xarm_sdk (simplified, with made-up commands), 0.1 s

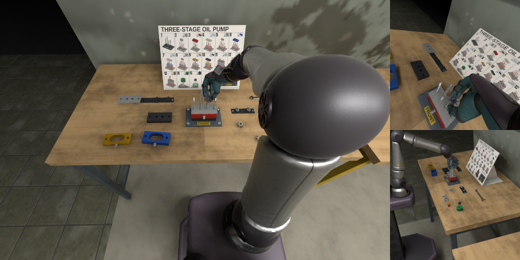R 505 108 140, -12 18 -97, 83 55 0, 20, tips 15 29 124, 21 64 125, 5 65 125, -12 58 122, -28 61 109. Camera 14 155 595, 57 1 -82, 2 -100 0
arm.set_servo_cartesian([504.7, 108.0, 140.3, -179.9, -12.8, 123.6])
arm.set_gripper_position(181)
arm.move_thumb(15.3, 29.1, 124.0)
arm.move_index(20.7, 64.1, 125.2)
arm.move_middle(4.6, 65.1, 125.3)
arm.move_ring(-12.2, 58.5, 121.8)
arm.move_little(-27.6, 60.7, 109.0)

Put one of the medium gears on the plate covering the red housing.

arm.set_servo_cartesian([504.9, 108.3, 135.0, -180.0, -12.8, 123.6])
arm.set_gripper_position(52)
arm.move_thumb(17.0, 48.3, 118.0)
arm.move_index(20.2, 52.4, 121.9)
arm.move_middle(4.3, 57.9, 123.0)
arm.move_ring(-12.2, 58.4, 121.8)
arm.move_little(-27.7, 60.6, 109.1)
